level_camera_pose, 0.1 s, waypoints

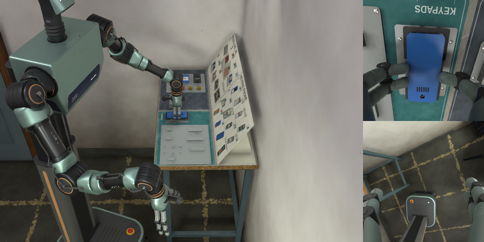R -47 1156 830, 27 96 12, -30 21 -93, 126, tips 0 -75 146, 12 74 147, -12 74 147. L -35 1426 1680, 0 100 0, -1 0 100, 41, tips 0 30 129, 12 -28 130, -12 -28 130. Base. Camera 2269, 0 66 75, 100 1 0
R488789458527596512470521407126t500500500i500500500m500500500 L491856670500600500499500600041t500500500i500500500m500500500 B500500500

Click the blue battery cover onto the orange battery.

R488789457527596513470521407126 L491857670500600501499499600039i500501501m500502500
